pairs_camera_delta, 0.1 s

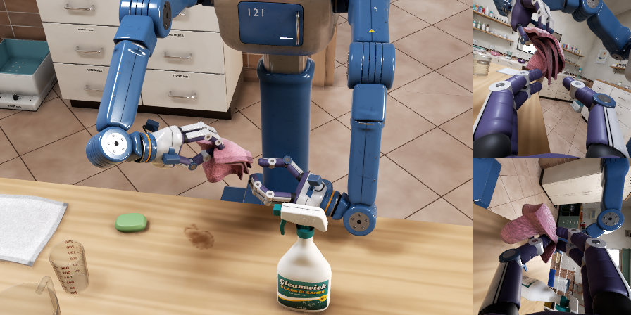R -48 -21 1382, 83 -1 56, 34 -79 -51, 6, tips 0 -11 144, 12 13 146, -12 11 145. L 52 33 1443, -91 -39 13, 41 -78 48, 32, tips 0 25 145, 12 -24 147, -12 -24 147. Camera 1113, -5 -75 -66

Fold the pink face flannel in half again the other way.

R: position x=+0 y=+0 z=+0 rotation rx=+0.1 ry=+0.1 rz=+0.0 grip=-5 thumb thumb_x=+0 thumb_y=+3 thumb_z=-1 index index_x=+0 index_y=-4 index_z=-2 middle middle_x=+0 middle_y=-2 middle_z=-1 | L: position x=-11 y=-4 z=+2 thumb thumb_x=+0 thumb_y=+0 thumb_z=+0 index index_x=+0 index_y=+0 index_z=+0 middle middle_x=+0 middle_y=+0 middle_z=+0
